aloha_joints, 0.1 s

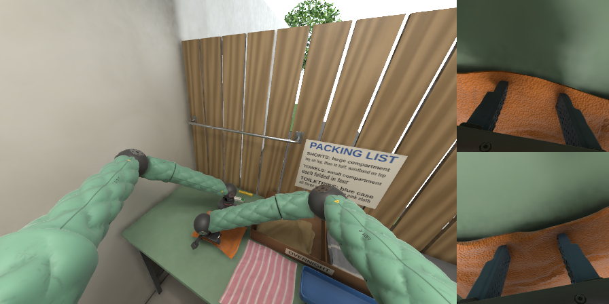R joints 76 0 -115 92 -124 74 -61, 635 232 20, 30 -8 -95, 25 97 0, 57. L joints 84 33 -120 87 -89 62 -141, 776 195 19, -14 4 -99, -26 -97 0, 58. Torso joints 830. Base. Camera 155 27 818, 86 22 -46, 25 -97 0
[1.469, 0.577, -2.101, 1.524, -1.548, 1.087, -2.457, 0.53, 1.330, -0.003, -2.008, 1.598, -2.160, 1.295, -1.067, 0.52, 0.830, 0.000, 0.000, 0.000]

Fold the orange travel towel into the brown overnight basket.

[1.467, 0.576, -2.101, 1.522, -1.548, 1.086, -2.458, 0.53, 1.327, 0.001, -2.008, 1.599, -2.164, 1.286, -1.066, 0.54, 0.829, 0.000, 0.000, 0.000]
